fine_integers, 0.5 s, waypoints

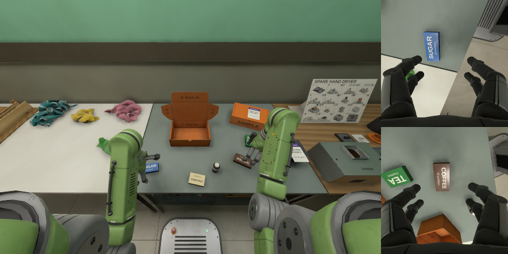R 423 -304 124, 6 9 -99, -88 47 -1, 94, tips 18 -55 146, 18 55 146, -18 55 146, -18 -55 146. L 334 222 122, 9 12 -99, -98 -17 -11, 89, tips 19 52 147, 18 -53 147, -18 -53 147, -18 52 147. Base. Head 0 50. Camera 90 -3 704, 66 0 -76, 0 -100 0
42299,-30430,12403,-15643,26101,760,9354,1818,-5486,14637,1842,5468,14636,-1842,5461,14649,-1842,-5475,14636,33370,22189,12245,-22997,19147,66,8925,1868,5245,14694,1842,-5281,14704,-1842,-5273,14686,-1842,5249,14691,0,0,0,-4,8679

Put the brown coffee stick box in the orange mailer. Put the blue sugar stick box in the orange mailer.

43397,-30258,11954,-15702,26197,834,9361,1817,-5464,14602,1842,5518,14620,-1842,5454,14636,-1842,-5511,14632,34443,22355,11791,-23067,19222,217,8977,1869,5247,14691,1842,-5317,14701,-1842,-5308,14683,-1842,5282,14688,346,52,-4,11,8669
